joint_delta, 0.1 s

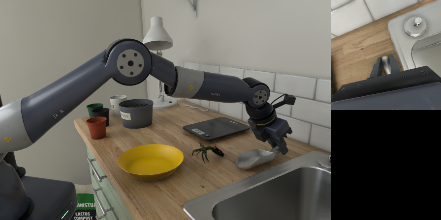R joints -32 70 33 7 45 -13, 703 427 29, 40 35 -85, 66 -75 0, 22. Torso joints 525. Camera 588 -352 377, -28 92 -28, 96 28 -5

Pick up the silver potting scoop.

R500492497499511502478
